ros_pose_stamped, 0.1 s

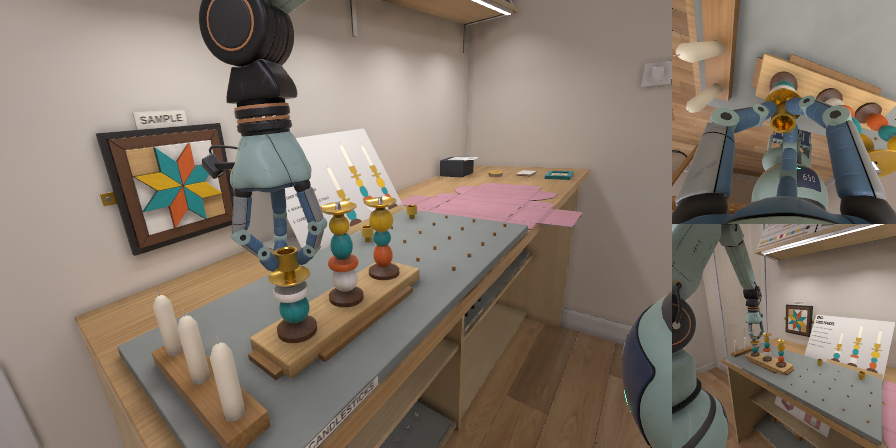R 407 199 950, -1 0 -100, -19 -98 0, 21, tips 0 -18 146, 16 1 145, -12 17 145. Base. Camera 87 421 1109, 68 -67 -31, -72 -69 -9
pose: {position: {x: 0.4067, y: 0.1990, z: 0.9500}, orientation: {x: 0.996, y: -0.095, z: -0.005, w: 0.001}}
gripper: {position: 0.0209}
thumb: {thumb_x: 0.0000, thumb_y: -0.0184, thumb_z: 0.1460}
index: {index_x: 0.0164, index_y: 0.0013, index_z: 0.1447}
middle: {middle_x: -0.0115, middle_y: 0.0169, middle_z: 0.1454}
base: {forward: 0.0000, left: 0.0000, turn_left: 0.000}

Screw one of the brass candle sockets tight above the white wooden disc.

pose: {position: {x: 0.4054, y: 0.1994, z: 0.9500}, orientation: {x: 0.995, y: -0.095, z: -0.005, w: 0.001}}
gripper: {position: 0.0061}
thumb: {thumb_x: 0.0000, thumb_y: -0.0134, thumb_z: 0.1440}
index: {index_x: 0.0104, index_y: 0.0013, index_z: 0.1427}
middle: {middle_x: -0.0075, middle_y: 0.0099, middle_z: 0.1434}
base: {forward: 0.0000, left: -0.0001, turn_left: 0.000}
